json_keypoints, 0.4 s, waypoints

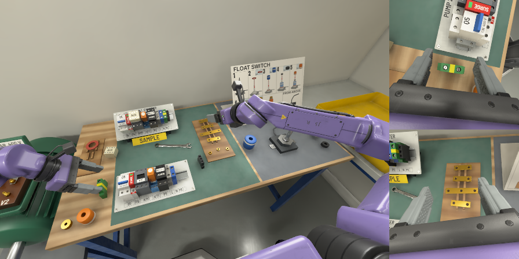R 554 -246 179, 75 15 -64, 20 -98 0, 78. L 452 228 90, 4 -57 -82, -100 -6 0, 70. Base. Camera 127 -22 585, 67 -19 -72, -28 -96 0
{"right": {"points": [463.5, -264.2, 255.8, 543.9, -198.0, 178.7, 563.2, -293.9, 178.6]}, "left": {"points": [447.5, 296.3, 188.0, 406.9, 225.1, 89.4, 496.6, 230.2, 89.7]}, "base": [0.0, 0.0, 0.000]}

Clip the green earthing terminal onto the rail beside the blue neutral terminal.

{"right": {"points": [463.8, -264.1, 255.7, 544.1, -197.9, 178.5, 563.5, -293.9, 178.4]}, "left": {"points": [447.4, 290.8, 153.1, 406.8, 219.8, 54.5, 496.5, 224.9, 54.8]}, "base": [0.1, 0.0, 0.000]}
